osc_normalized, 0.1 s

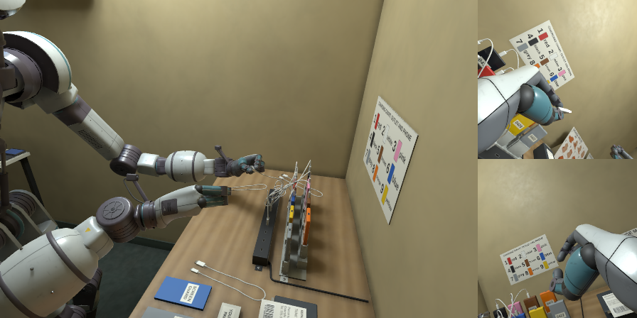R 636 -207 329, 82 52 -25, 56 -63 54, 8, tips 24 38 133, 26 79 135, 9 54 93. L 759 59 257, -4 -97 22, -97 -2 -25, 0, tips 20 -46 154, 27 -68 156, 9 -56 79. Base. Camera 610 -799 718, 10 89 -44, 99 -10 2

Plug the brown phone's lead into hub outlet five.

[-0.025, -0.120, -0.097, -0.155, 0.010, 0.096, 0.85, 0.000, 0.000, 0.000, 0.000, 0.000, 0.000, 0.000, 0.000, 0.000, 0.013, 0.014, -0.054, 0.167, -0.026, -0.026, 1.00, 0.000, 0.000, 0.000, 0.000, 0.000, 0.000, 0.000, 0.000, 0.000, 0.000, 0.000, 0.000]
